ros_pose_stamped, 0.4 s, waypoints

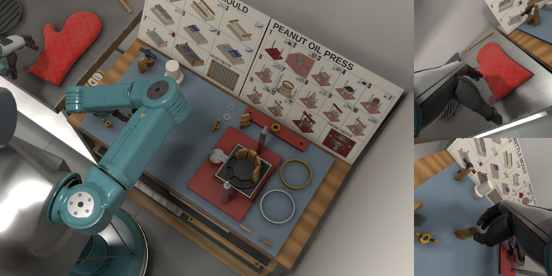R 395 -106 100, -9 -24 -97, 91 -41 2, 19, tips 15 30 124, 24 64 125, 7 64 126. L 415 281 121, 0 0 -100, -100 0 0, 96, tips 15 12 123, 21 -106 124, 4 -106 125. Base. Camera -57 -578 1387, 34 16 -92, 42 -91 -1
right_pose: {position: {x: 0.3949, y: -0.1061, z: 0.0998}, orientation: {x: 0.833, y: 0.538, z: -0.105, w: 0.079}}
right_gripper: {position: 0.0189}
right_thumb: {thumb_x: 0.0147, thumb_y: 0.0300, thumb_z: 0.1241}
right_index: {index_x: 0.0241, index_y: 0.0637, index_z: 0.1249}
right_middle: {middle_x: 0.0066, middle_y: 0.0640, middle_z: 0.1256}
left_pose: {position: {x: 0.4151, y: 0.2813, z: 0.1215}, orientation: {x: 0.707, y: -0.707, z: 0.000, w: 0.000}}
left_gripper: {position: 0.0960}
left_thumb: {thumb_x: 0.0151, thumb_y: 0.0120, thumb_z: 0.1231}
left_index: {index_x: 0.0212, index_y: -0.1057, index_z: 0.1242}
left_middle: {middle_x: 0.0041, middle_y: -0.1062, middle_z: 0.1253}
base: {forward: 0.0000, left: 0.0000, turn_left: 0.000}

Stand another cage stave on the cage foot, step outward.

right_pose: {position: {x: 0.3948, y: -0.1064, z: 0.0898}, orientation: {x: 0.833, y: 0.538, z: -0.104, w: 0.081}}
right_gripper: {position: 0.0191}
right_thumb: {thumb_x: 0.0149, thumb_y: 0.0304, thumb_z: 0.1242}
right_index: {index_x: 0.0241, index_y: 0.0638, index_z: 0.1248}
right_middle: {middle_x: 0.0066, middle_y: 0.0638, middle_z: 0.1256}
left_pose: {position: {x: 0.4150, y: 0.2814, z: 0.1216}, orientation: {x: 0.707, y: -0.707, z: 0.000, w: 0.000}}
left_thumb: {thumb_x: 0.0151, thumb_y: 0.0119, thumb_z: 0.1231}
left_middle: {middle_x: 0.0041, middle_y: -0.1061, middle_z: 0.1253}
base: {forward: -0.0001, left: -0.0001, turn_left: 0.000}
